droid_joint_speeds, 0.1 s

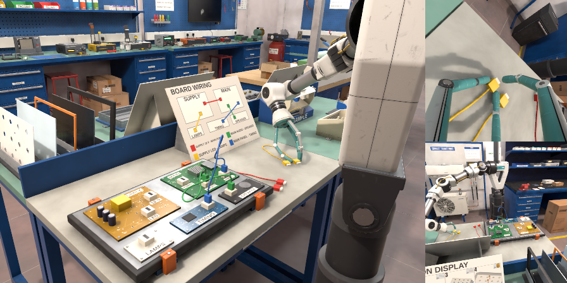R joints 34 74 -70 45 -70 101 66, 224 -583 869, -52 48 -71, 33 88 35, 29, tips 0 -21 200, 18 10 199, -18 11 199. Torso joints 481. Base. Camera 36 580 1377, 39 -84 -37, -90 -43 2

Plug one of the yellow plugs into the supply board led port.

[0.01, -0.02, 0.00, -0.04, -0.01, 0.01, -0.02, 0.84, 0.000, 0.000, 0.000, 0.000, 0.000, 0.000, 0.000, 0.000, 0.000, 0.000, 0.000, 0.000, 0.00]
